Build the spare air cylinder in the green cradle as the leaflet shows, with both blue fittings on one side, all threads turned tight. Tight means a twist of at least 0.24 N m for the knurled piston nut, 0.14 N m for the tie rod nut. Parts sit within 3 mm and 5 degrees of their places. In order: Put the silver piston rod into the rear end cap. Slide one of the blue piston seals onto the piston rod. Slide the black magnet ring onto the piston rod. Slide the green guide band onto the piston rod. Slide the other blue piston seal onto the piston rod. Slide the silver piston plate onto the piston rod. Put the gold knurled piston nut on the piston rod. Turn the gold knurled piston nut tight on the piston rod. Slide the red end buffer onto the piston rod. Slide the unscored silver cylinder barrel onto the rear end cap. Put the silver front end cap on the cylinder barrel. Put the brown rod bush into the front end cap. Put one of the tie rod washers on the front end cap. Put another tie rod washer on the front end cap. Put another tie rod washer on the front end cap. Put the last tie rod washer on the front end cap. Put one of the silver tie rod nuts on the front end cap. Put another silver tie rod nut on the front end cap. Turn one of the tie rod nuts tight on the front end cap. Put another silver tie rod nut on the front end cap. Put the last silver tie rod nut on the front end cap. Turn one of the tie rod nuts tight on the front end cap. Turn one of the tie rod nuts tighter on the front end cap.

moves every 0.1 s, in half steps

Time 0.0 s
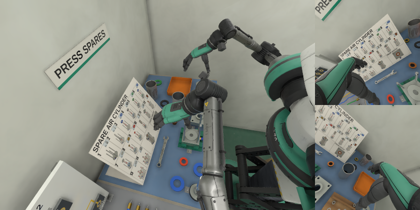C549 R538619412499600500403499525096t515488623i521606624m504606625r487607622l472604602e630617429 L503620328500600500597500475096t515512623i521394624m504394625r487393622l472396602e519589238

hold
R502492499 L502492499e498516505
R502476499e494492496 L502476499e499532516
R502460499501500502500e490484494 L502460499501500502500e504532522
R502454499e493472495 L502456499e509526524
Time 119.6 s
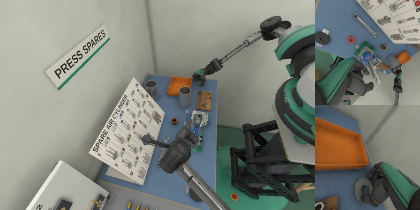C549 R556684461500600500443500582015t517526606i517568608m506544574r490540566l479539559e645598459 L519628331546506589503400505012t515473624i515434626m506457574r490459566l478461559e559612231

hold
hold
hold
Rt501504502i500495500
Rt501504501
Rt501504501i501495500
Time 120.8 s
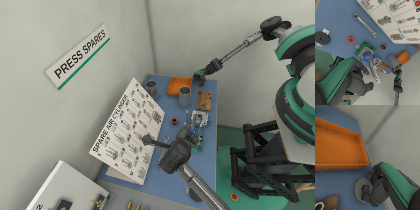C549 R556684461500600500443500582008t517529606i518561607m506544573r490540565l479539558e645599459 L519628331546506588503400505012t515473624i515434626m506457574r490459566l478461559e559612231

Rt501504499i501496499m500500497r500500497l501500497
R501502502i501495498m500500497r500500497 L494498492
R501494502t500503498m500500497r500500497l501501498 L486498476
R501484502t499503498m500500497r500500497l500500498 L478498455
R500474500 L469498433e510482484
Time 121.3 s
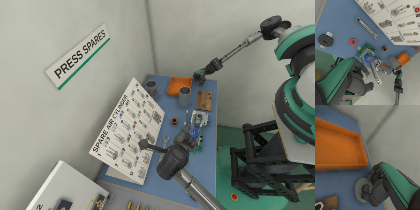C549 R556683461500600500443500582007t518531607i518561608m506544568r491540560l479540554e646598459 L516628326546506589503400505012t515473624i515434626m506457574r490459566l478461559e560611230

R499468494t499501498i500497499m500500497r500501498l500500498 L461498417e510480484
R496462488502498499500t499500498i500498499l500501499 L458496411
R488452472502494499500m500500499r499502500l500501500 L456496412
R480440447500488500500m500500502r499501501 L457498414
R476434429500484500500l500500501 L458498416
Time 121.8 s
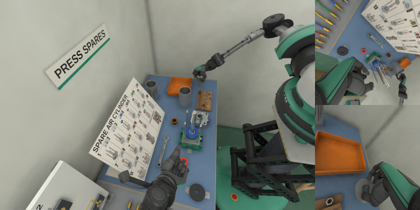C549 R554671454500600501439500579008t517530606i518561607m506544566r490541559l479541553e647596460 L504627302546506589503400505012t515473624i515434626m506457574r490459566l478461559e561607227

R472432422500482500500 L459496418
R473436419500482500500 L465496430
R472442418500482500500t500502499i501497499e458510501 L474498448
R472448413499482498500t500503499m500500499e446512500 L489500479500500500500
R471450411497482499500i501496499m500500498r500501499l500501499 L507500514
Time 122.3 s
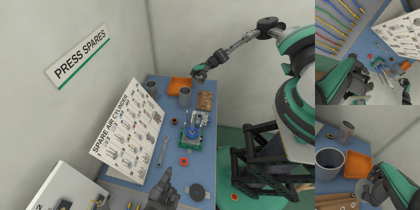C549 R546654432500600501427499568007t517530606i518561608m506544567r490541559l478540554e637598460 L496627286546506589503400505012t515473624i515434626m506457574r490459566l478461559e559606229

R471454410498482501500t500503498m500500497r500501498l500501498 L522502545
R471454410500482500500 L534502568
R472454409500484500500m500501498r500501498 L540502581
R472454409500484500500l500500499 L543502586e508502494
R471454410500482500500 L542502589e502502499
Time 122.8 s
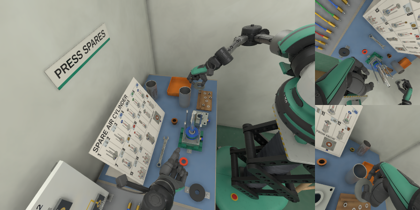C549 R538642406500600501417499555007t518531606i518561608m506545563r490543557l478541552e616604456 L505627304546506588503400505012t515473624i515434626m506457574r490459566l478461559e561607227

R471454410498482501500e416500466 L544502588
R471456410497482499500e415494460 L544504588
R471454410500482500500 L542504584
R472454409500482500500 L536502572
R472454409498484501500t499501498i500496498l501500500 L526500552
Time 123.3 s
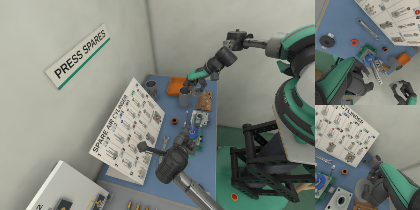C549 R530629381500600501408500540007t518531606i518561608m506545563r490543557l478541551e593603443 L517628327546506588503400505012t515473624i515434626m506457574r490459566l478461559e560611230

R471460407498484501500t499500499i500497499m500499501r500499501l501500501 L515500530
R471468402498482501500t499501498i500496498m500499502e436480434 L506500513
R471478402500482500500
R473490406500484500500t500503498i501496498
R481506427498486501500m500501499r500501499
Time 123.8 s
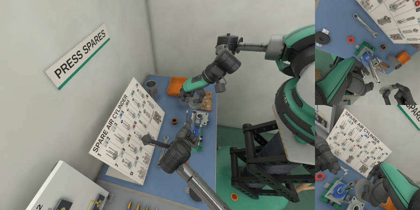C549 R521622355501600501403500525007t517531606i518561608m506544565r490542558l478541552e575599425 L519628331546506589503400505012t515473624i515434626m506457574r490459566l478461559e559611231

R491520460m500501498l500500499
R498524487i501495498
Ri501496498
Rt499500499i500497499m500499501l501500501
Rm500499502r500499502
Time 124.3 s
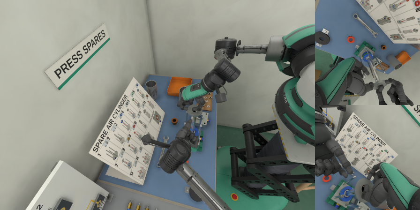C549 R520626350500600500402500522007t517531606i518561608m506545563r490543557l478541552e574601421 L519628331546506589503400505012t515473624i515434626m506457574r490459566l478461559e559611231

Rt500500499m500499503l501499502
R500502500496500500500m500500503r500499502l500499502
R498508501492500502500
R499512503492500502500
R500514500494500501500
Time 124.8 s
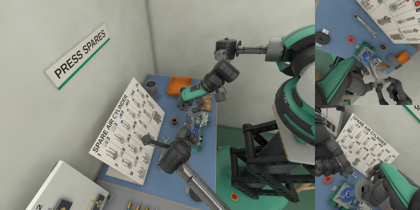C549 R520627350499600496402500522008t517530606i518561608m506544567r490542559l478540554e575603423 L519628331546506589503400505012t515473624i515434626m506457574r490459566l478461559e559611231

R502510499
R500504500
R500502500
hold
Rt499502499
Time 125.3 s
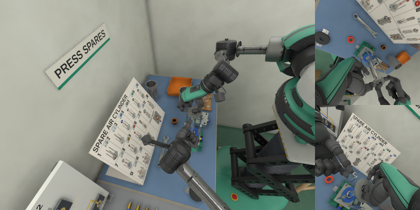C549 R520629349499600495402500522007t517530606i518561608m506544567r490542559l478540554e575604424 L519628331546506589503400505012t515473624i515434626m506457574r490459566l478461559e559611231

Ri501497499m500500499 L504498507
Rt500503498i501496498m500500498r500501499l500501499 L511498521
Rm500500497r500501498l500501498 L514498529499500498500
L514500529
Rt499502499m500501498r500501498l500501498 L511500526
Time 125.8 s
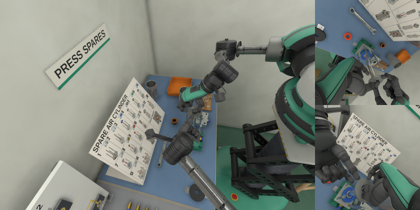C549 R520629349499600495402500522007t518531606i518561609m506544564r490543557l478541552e575604423 L522628337546506588502400505012t515473624i515434626m506457574r490459566l478461559e557613233

L510498524
L508498516
L504500507
L501500502
hold
Lt500495500i500506500
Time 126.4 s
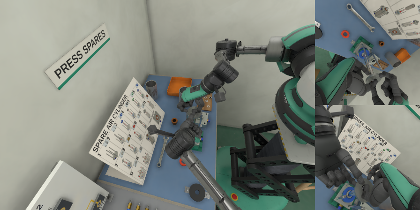C549 R520629349499600495402500522007t518532606i518562609m506545563r490543556l478542551e575604423 L523628340546505589502400505012t515473624i515434626m506457574r490459566l478461559e556613234

hold
Lt500495500i501506500
Lt500496500i501506500
Lt500496500i501506500
Lt500496500
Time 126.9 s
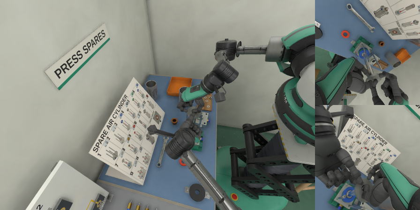C549 R520629349499600495402500522007t518532606i518562609m506545563r490543556l478542551e575604424 L523628340546506589502400505001t515466624i516442626m506457574r490459566l478461559e557613234

Lt500496500i500501499
Rt501503499i501495498m500500499r499500499
Rt501502500 Lt501497499i501507498r500500499
Rt501502500i500496499 Lt501494498i502512497m500500497r500500497l501500498
Rt500502500i500496499 Lt501494498
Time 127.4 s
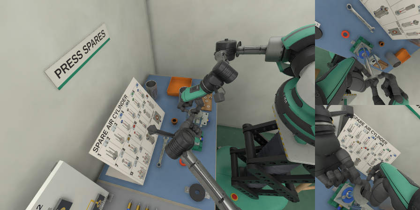C549 R520629350499600495402500522001t518535604i519556606m506545563r490543556l478542551e575604424 L523628340546506589502400505000t515463624i516444626m506457574r490459566l478461559e557613234

Lt501492497m500500497r500500497l501500497
Rt500502500 Lm500500497r500500497
Ri501496499 Lm500500497l500500498
Rt501502500 Lm500500497r500500497l500500498
Rt500500501i500498499m500500501r500500501
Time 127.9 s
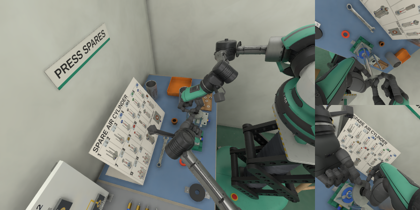C549 R520629350499600495402500522000t518538604i519554607m506545562r489543556l478542551e575604424 L523628340546506588502400505000t515463624i517446626m506457568r491460561l479461555e557613234

Rt500495502i499504500m500499505r500499502l501498503 Lm500500497r499500497l500499498
Rt499491503i498511501m500498510r500499505l501498506
Rt499490502i498512501m500500507r500498505l501498507 Lm500500497r500499498l500499498
Rt500490502i499510500m500500503
Rt499491502i499504500m500500502r500500502l501499503
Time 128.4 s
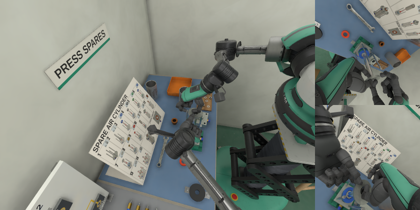C549 R520629349499600495402500522011t517530605i517566608m507544571r490541562l478539558e575604424 L523628340546506589502400505000t515463624i517446626m506457564r490459558l478459552e556613234

Rt500492502i500501500m500499503r500500502l500500502 Lm500499499r500499499l500499499
Rr500500502
R500496500t500496501r500500502
R501482502r500500502 Lm500499499r499499499
R503466510t500501500l501500500
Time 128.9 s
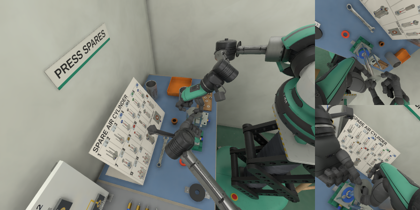C549 R520627350499600495402500522018t517522607i517568608m507543574r490541565l478539560e575603423 L523628340546506589502400505000t515464624i517446626m506455563r490458556l478458551e557613234

R506456521t500503499r500499501e506476517
R509456531t500504499 L502502499
R508460534 L501506502
R506474526 L500508500
L500508500
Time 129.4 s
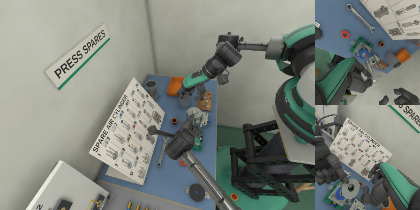C549 R522617356499600494402500522015t517526606i517568608m507543574r490540566l479539560e577599428 L523629340546506589502400505000t515464624i517446626m506455562r490457556l478458551e557613234

R501496502 L500508500
hold
hold
hold
hold
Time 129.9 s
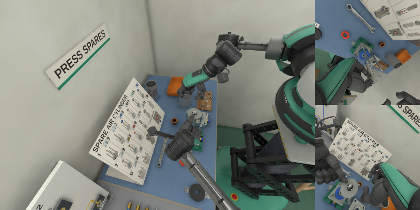C549 R522616357499600495402500522014t517526606i517568608m507543574r490540566l479539560e578598428 L523630340546506589502400505000t515464624i517446626m506455562r490457556l478458551e557614234

R498494514500498500500t499496500i499504500 L502516499
R496490531503496501500t499491501i499509500 L502532499
R490502561506494499500t499491501i499509500 L501542502
R487518587509490500500 L501546502
R485526599511488499500 L501550502
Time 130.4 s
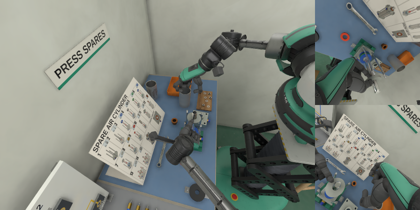C549 R520617369499600499401500517028t516517607i516577608m507543574r490540566l479539560e584599436 L523639340546505588502400505000t515464624i517446626m506455562r490457556l478458551e558616234

R486526601511488499500 L501550502
R486524601511488499500e559500551 L500550500
R485526599511490499500e558498545 L500548500
R483524600511490499500e554500536 L500548500
R478522600509488500500e548500530 L502548499
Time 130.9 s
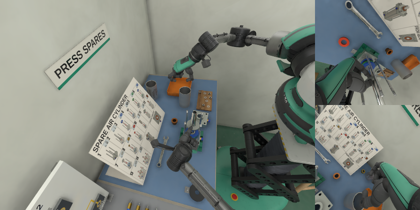C549 R516624398500600509400500506029t516517607i516577608m507543574r490540566l479539560e600600449 L523652340546505588502400505000t515464624i517446626m506455562r490457556l478458551e560621235

R468520597509488500500 L502544499
R456514591512488501500 L500534500t501494498i500506498
R442508585512488501500 L498518501t500498499i500502499
R433510576512488501500 L499504498t500501500i500499500
R425526555512488501500 L498496496t500501500i500499500
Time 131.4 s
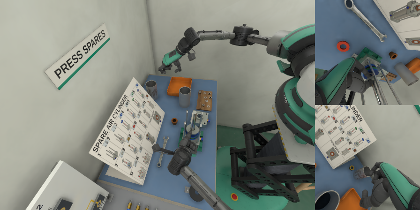C549 R503628423500598518400501494029t516517607i516577608m507543574r490540566l479539560e602600450 L523660340546505588502400505000t515465624i516445626m507455562r490457556l478458551e560623236

R421546530513486503500 L497494495t500502500i500498500
R426566499512486505500 L496496491t500502500i500498500
R434578475511488504500e455522460 L494498487t500504500i500494499m500500502r500501501l500501501
R437582462511488504500e453522454 L493500486t500502500i499494499r500503503l500500503
R439582459511488504500 L495500485i499496500m500501507r500502506l501502505
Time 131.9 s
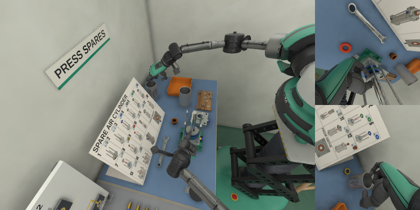C549 R483645424495596528402500482029t516517607i516577608m507543574r490540566l479539560e590605440 L521659337546505589502400505006t515468624i516439625m507455564r490459557l478459552e561622235

R442584460511488504500 L491502478m500502508l500501503
R445578462509490504500 L486500471l501502504
R461566470506494504500 L486500471m500499503r500500502
R479546481504496503500 L487500475m500500502r500500502l501501503e500488491
R493524490 L493498486m500500502r500500502
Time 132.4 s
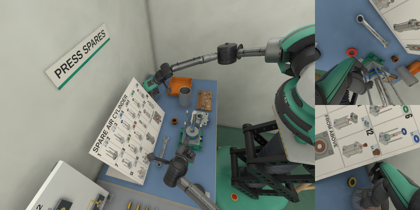C549 R471664417492593535403501475029t516517607i516577608m507543574r490540566l479539560e580611427 L518660330546505589502400505006t515468624i515438626m507456572r490460563l479461558e561621233

L498498496r500500502
Lm500500501r500500502
hold
R499502498 L500496500
R498516501 L501478497
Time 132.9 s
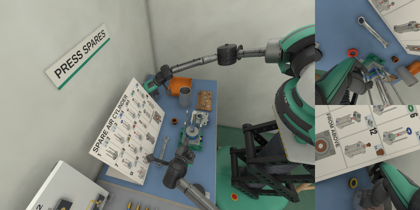C549 R471665417491593535403500475029t516517607i516577608m507543574r490540566l479539560e580612427 L518659330546505589502400505006t515468624i515438626m507457574r490460566l479461559e561620233

R499532503497500499500 L500456496
R497540504 L498440496
R498542505497500499500 L501430497500498500500t500503501i500497500
R500540504 L514420502500484500500t500507501i499494500
R499536503498500501500 L527416509503472501500t500506500
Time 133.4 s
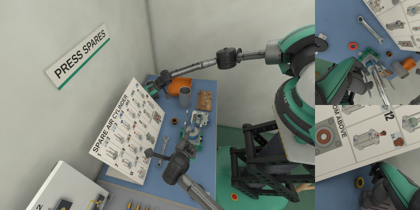C549 R470675418492594533403501474029t516517607i516577608m507543574r490540566l479539560e579616423 L518643329541506591502400506010t515471625i515435625m507456574r490460566l479461559e562614229

R500532500 L529428508503474501500i500496500
R502530499 L523448506502480499500
R500528500 L512474505502488499500i500499500
R500526500 L504492503
hold
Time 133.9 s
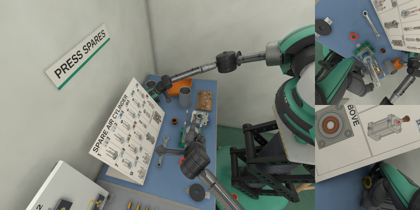C549 R470683418491594532403500474029t516516607i516577607m507543574r490540566l479539560e579619420 L522631331526505596501400505016t515475624i515431626m507456574r490460566l479461559e567607222

R502506499
hold
hold
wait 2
L498500501
L496500500
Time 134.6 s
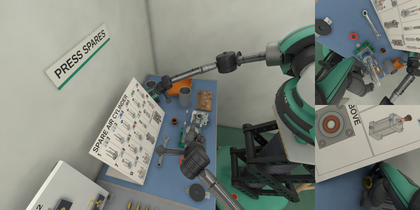C549 R470683418491594532403500475029t516517607i516577607m507543574r490540566l479539560e579619420 L523631331526505596501400504016t515475624i515431626m507456574r490460566l479461559e567608222

Ri500501501
L498500501
Rt501500500
hold
Rt501506500i501495501
hold
Ri501495500
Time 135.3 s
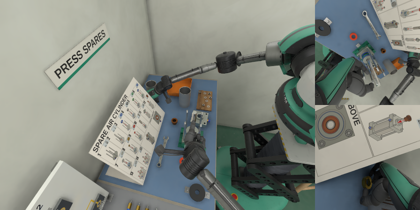C549 R470683418491594532403499474023t517521607i516575608m507543574r490540566l479539560e579619420 L522631331526505596501400504016t515475624i515431626m507456574r490460566l479461559e567608222

Rt500498500i501495500
Ri501495500
Ri501495500
Ri501495500
hold
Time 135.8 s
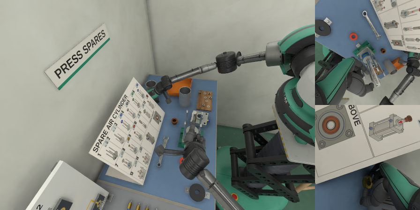C549 R470683418491594532403499474023t516519607i517570607m507543574r490540566l479539560e579619420 L522631331526505596501400504016t515475624i515431625m507456574r490460566l479461559e567608222

Rt500499500i501495501
hold
Ri500495501
R504506503i500495500
Ri501495500
Rt500503499i500498499
Rt500507499i501495498m500500497r500500497l500500497
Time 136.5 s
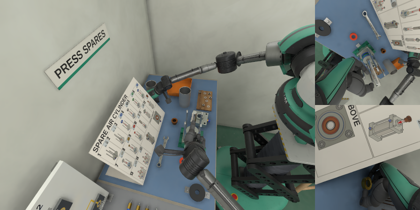C549 R469683418491594532403499474021t516519607i517566608m507543574r490540566l479539560e579619420 L522631331526505596501400504016t515475624i515431626m507456574r490460566l479461559e567608222

Rt500509498i501493497
Rm500500497r500500497l501500497
Rt501507498i502491497m500500497r500500497l501501498
R503500501m500500497l501501498 L497500490
R501490502m500500497r500500497l500500498 L491502473
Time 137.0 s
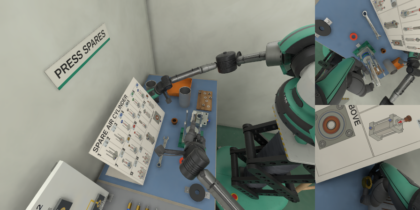C549 R470683418491594532403500474018t517523607i518567608m507543569r490540561l479540555e579619420 L522631330526505596502400504016t515475624i515431626m507456574r490460566l479461559e568607222

R501482502m500500497l500500498e500486509 L482504451
R500474500t499503498i500493497m500500497r500501497l500500498 L475504428
R504472498t499501498i500495498m500500497l500501498 L472504413
R512472496i500494498m500501498 L471504407
R517468498t499502499i501492498r500501499l500501499 L469504406
